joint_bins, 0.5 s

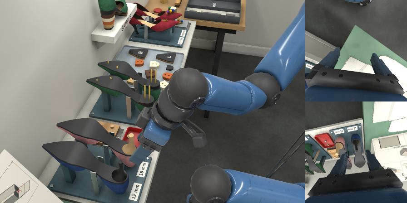R joints -30 40 84 -20 -107 43, 642 21 208, 40 -16 -90, 38 93 0, 58. L joints -4 18 96 0 -114 4, 529 184 52, 0 0 -100, 0 100 0, 94. Torso joints 622. Camera 690 477 761, -12 -74 -66, -99 15 1

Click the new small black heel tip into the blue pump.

124 126 136 126 122 129 191 128 128 128 128 128 128 255 128
